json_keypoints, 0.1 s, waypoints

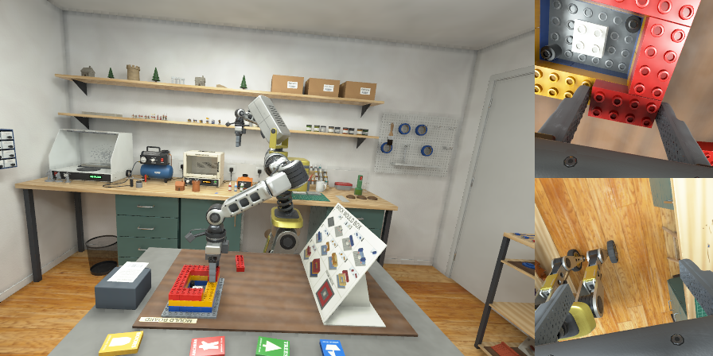R 297 -358 1283, 0 0 -100, 0 -100 0, 110. L 261 549 891, 0 0 -100, 5 -100 0, 69. Base. Camera 118 1319 1379, -2 -98 -18, -100 1 7
{"right": {"points": [297.0, -357.8, 1403.0, 297.0, -293.0, 1282.9, 297.0, -423.0, 1283.1]}, "left": {"points": [261.1, 548.2, 1011.0, 263.2, 504.1, 890.8, 259.1, 593.4, 891.2]}, "base": [0.0, 0.0, 0.000]}

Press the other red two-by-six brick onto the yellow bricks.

{"right": {"points": [296.9, -357.9, 1402.7, 296.9, -293.0, 1282.7, 297.0, -423.0, 1282.8]}, "left": {"points": [260.6, 545.8, 1040.7, 262.0, 501.4, 920.6, 258.7, 590.8, 920.8]}, "base": [0.4, 0.0, 0.000]}
